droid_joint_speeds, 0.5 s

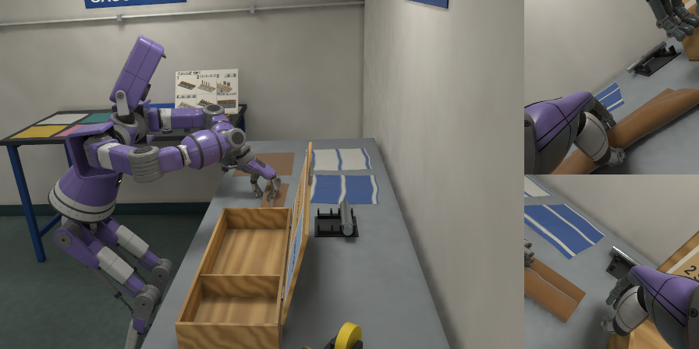R joints 127 46 -91 87 -108 69 -135, 636 -214 964, -9 0 -100, 100 0 -9, 22, tips 15 28 124, 21 65 125, 4 65 126, -13 66 122. L joints 119 20 -103 96 29 -70 93, 630 -13 890, 31 -1 -95, -95 3 -31, 38, tips 15 -19 125, 21 -72 126, 4 -72 126, -12 -72 122. Torso joints 367. Base. Camera 832 -1695 1628, -12 92 -37, 99 11 -6

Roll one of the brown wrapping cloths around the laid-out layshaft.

[0.00, 0.00, 0.00, 0.00, 0.00, 0.00, 0.00, 0.77, 0.000, 0.000, 0.000, 0.000, 0.000, 0.000, 0.000, 0.000, 0.000, 0.000, 0.000, 0.000, 0.00, 0.00, 0.00, 0.00, 0.00, 0.00, 0.00, 0.81, 0.000, -0.008, -0.001, 0.000, 0.019, -0.001, 0.000, 0.016, -0.001, 0.000, 0.015, 0.000, 0.000, 0.000, 0.000, 0.000]
